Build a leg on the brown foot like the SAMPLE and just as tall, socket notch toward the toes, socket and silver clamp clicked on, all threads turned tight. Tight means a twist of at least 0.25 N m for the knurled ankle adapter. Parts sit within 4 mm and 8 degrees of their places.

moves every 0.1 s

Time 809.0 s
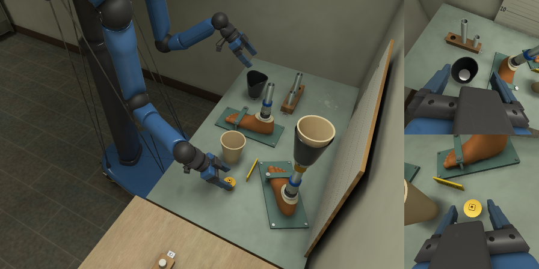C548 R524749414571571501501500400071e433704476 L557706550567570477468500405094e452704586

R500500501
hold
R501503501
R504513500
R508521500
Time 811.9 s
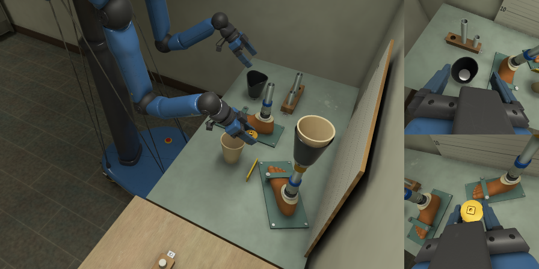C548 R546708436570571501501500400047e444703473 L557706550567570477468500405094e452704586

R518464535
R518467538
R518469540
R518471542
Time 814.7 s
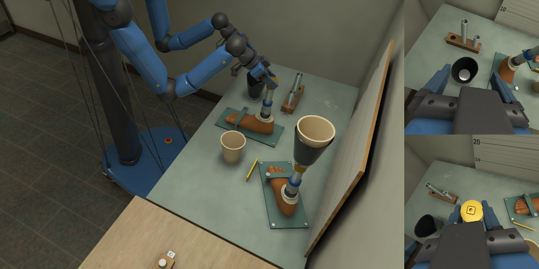C548 R570692490571570501501500400047e464697484 L557706550567570477468500405094e452704586

R500504500
R500504500
R499505500
R499505500
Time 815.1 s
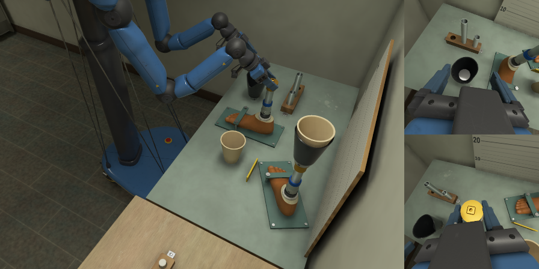C548 R570694490571570501501500400047e463698484 L557706550567570477468500405094e452704586

R500504500
R500503500
hold
R500502499500500500500
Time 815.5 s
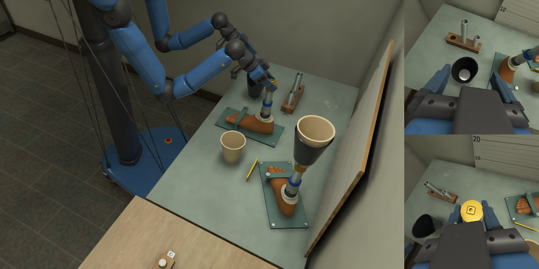C548 R570695490571570501501500400047e462698484 L557706550567570477468500405094e452704586

R501502499
R500500500
R500500500
hold
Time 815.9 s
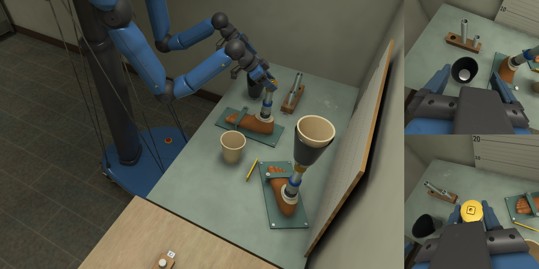C548 R570695490571570501501501400047e462698484 L557706550567570477468500405094e452704586

hold
hold
R500500500500500500520 L503503505499496501460
R499499500 L506508511497492501460
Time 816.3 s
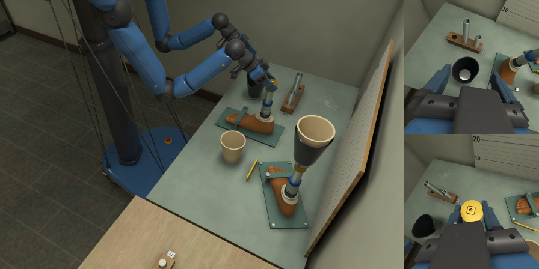C548 R570695490571570501501501400047e462698484 L558707551568571479472499404092e452704585

R493494500 L508511517496489501460
R484488499500500500540 L509513522495486501460
R471487497500500500530 L510515522493485501466
R460489495 L510517521493484501500
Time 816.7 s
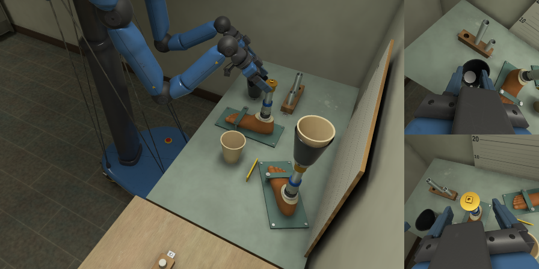C548 R561691489571570501501501400094e459699483 L563713560570570487492489401036e451704586

R454496492500499501500 L510520516494485500500
R453503490 L508521511495487500500
R456507491 L506518506497491500500
R461508492 L503513502498495499500
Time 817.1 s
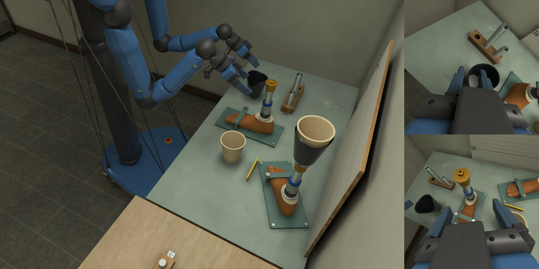C548 R541692485571570502502501400094e442703482 L566722564571570494509483402036e450704587

R472507494499500500500 L501507500
R482504496 L500502500500500500500
R492502498
hold
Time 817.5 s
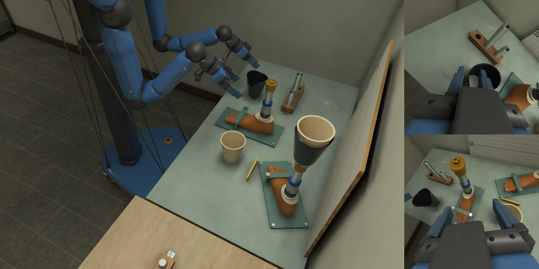C548 R535693484571570501502500400094e433704481 L566723564572569494509482402036e449704587

hold
hold
L501512499500499500500
L502524498
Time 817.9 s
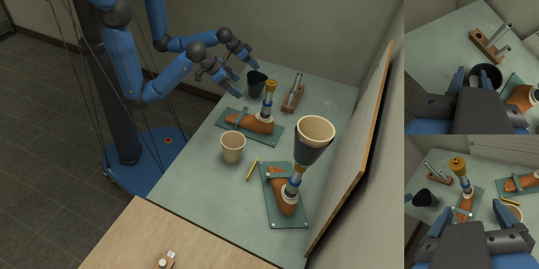C548 R535693484571570501502500400094e433704481 L566726564572570495510483402036e449704587

L502523497500499500500
L502516498
L501508499
hold
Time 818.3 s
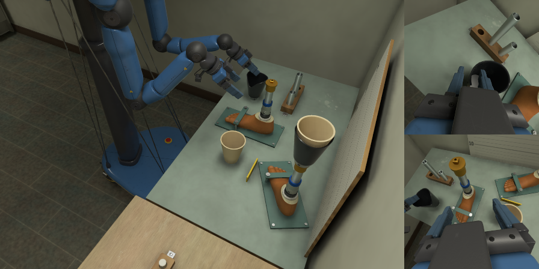C548 R535693484571571501502500400094e433704481 L567732563572569496511482402036e449704587

hold
L499499500500500500464
hold
L500500500
hold
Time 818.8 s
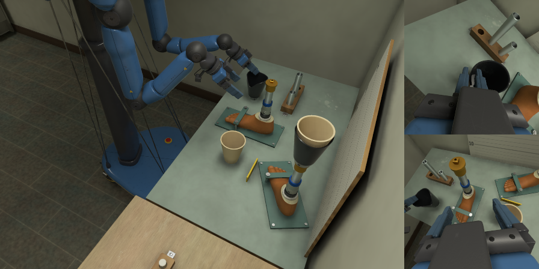C548 R535693484571571501502500400094e433704481 L567732563572569496511482402011e449704587

hold
hold
L500498499
L500487498500502500500
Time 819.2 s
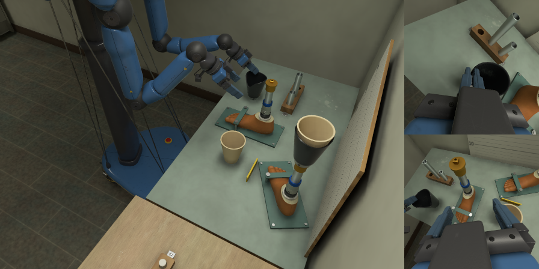C548 R535693484571571501502500400094e433704481 L567732563572570495511483402007e449704587

L501474495500505500500
L504460485500510500500
L505452476499514500500
L506449471499516499500
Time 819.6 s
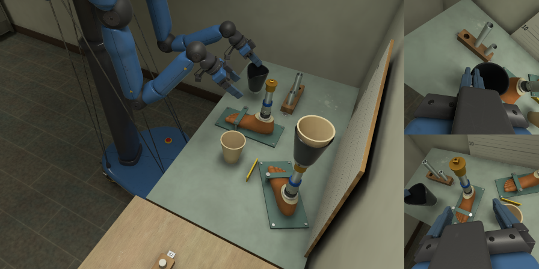C548 R535693484571571501502500400094e433704481 L568714556569570484494483402007e455704585

L506450470499517499500
L506451469499517500500
L506451469499516500500
L506450469499516500500
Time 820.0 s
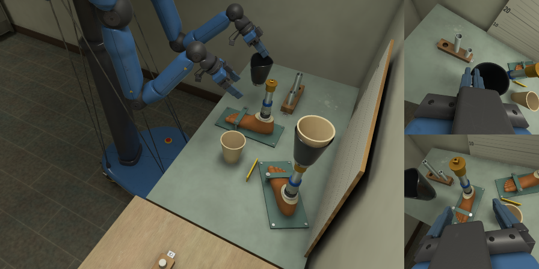C548 R535693484571571501502500400094e433704481 L571693543563570467470482406007e470700581

L505450469499516500500
L505451469499516500500
L505453468499517500500
L505454467499517500500
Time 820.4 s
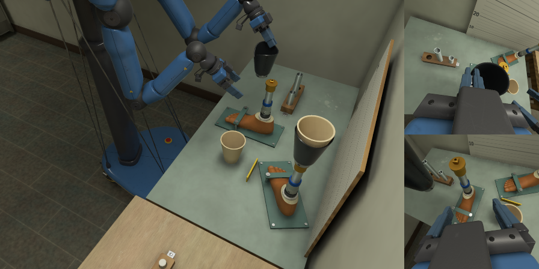C548 R535693484571571501502500400094e433704481 L574672529552570451447481417007e489692574

L505455465499517500500
L506458462499517500500
L507462459499517500500
L507469455499518500500
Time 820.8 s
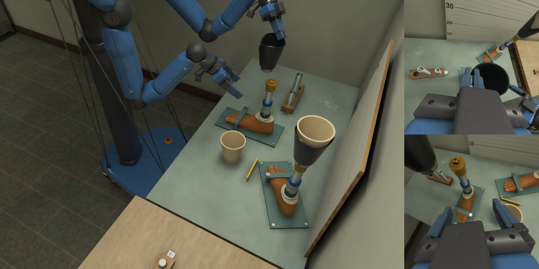C548 R535693484571571501502500400094e433704481 L577655511537570439428481434007e506678566

L507476453499519500500
L506489457499518500500
L505502465498515500500
L503510479499511500500
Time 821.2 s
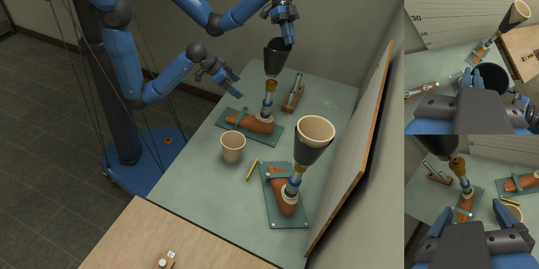C548 R535693483571571501502500400094e433704481 L579653494520570431413480454007e513666558

L501511493499506500500
L500507500
hold
hold
hold
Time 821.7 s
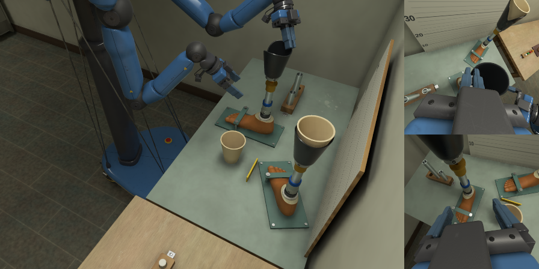C548 R535693484571571501502500400094e433704481 L580655493518569430412480458007e513666558

L499500500
L499500501500499500500
L500500501500497500500
L500500500500497501500
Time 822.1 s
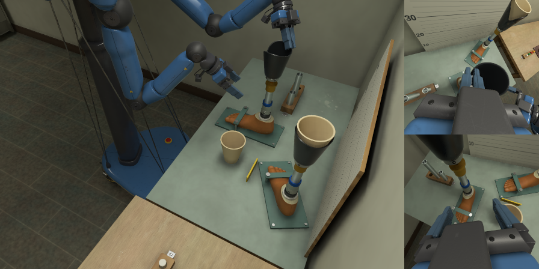C548 R535693484571571501502500400094e433704481 L580656493520569431413481456007e513667558

L499501500500497501500
L499501500500497500500
L499500500500497500500
L499500501500497501500
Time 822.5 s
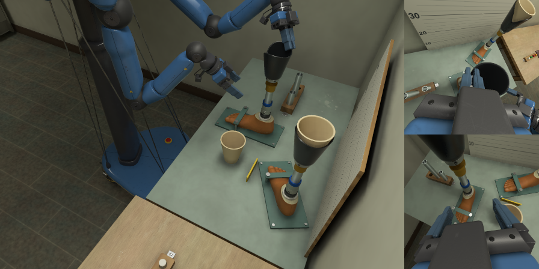C548 R535693483571571501502500400094e433704481 L580656493523570432415480452007e512668558

L499501501499497501500
L500501500499497500500
L500500500500497500500
L499501500
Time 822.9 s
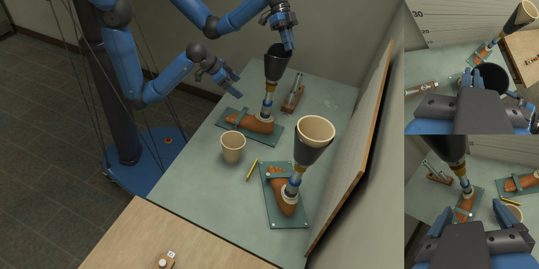C548 R535693484571571501502500400094e433704481 L580657493526570433417480448007e510669558

L499503500
L500504501
L500504501
L499503501
